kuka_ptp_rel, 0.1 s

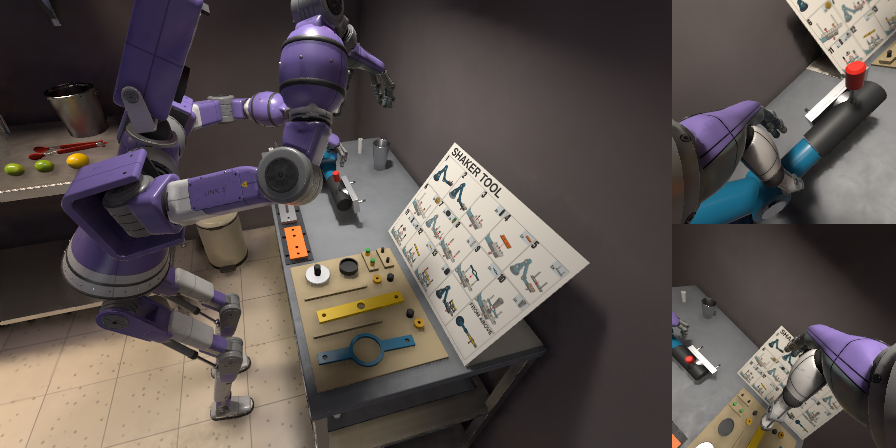R joints 127 22 -44 83 66 -113 34, 539 -93 503, 0 0 -100, 97 26 0, 96, tips 15 -12 123, 21 106 124, 4 106 125, -13 107 122. L joints 81 63 -55 105 60 -63 26, 552 276 146, 0 0 -100, -98 22 0, 74, tips 15 -2 124, 24 -92 125, 7 -92 125, -10 -40 66. Torso joints 432. Base. Camera 303 -792 796, 19 73 -65, 97 -25 -1

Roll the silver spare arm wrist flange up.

R: PTP_REL {A1 -0.01, A2 0.03, A3 0.02, A4 0.05, A5 0.02, A6 -0.02, A7 0.01}
L: PTP_REL {A1 1.41, A2 -0.20, A3 0.60, A4 0.03, A5 2.39, A6 -1.22, A7 -2.72}
L: GRIP(65.7)
L: SET_thumb({thumb_x 0.0, thumb_y -4.5, thumb_z 0.0})
L: SET_index({index_x 0.0, index_y 5.1, index_z 0.0})
L: SET_middle({middle_x 0.0, middle_y 4.9, middle_z 0.0})
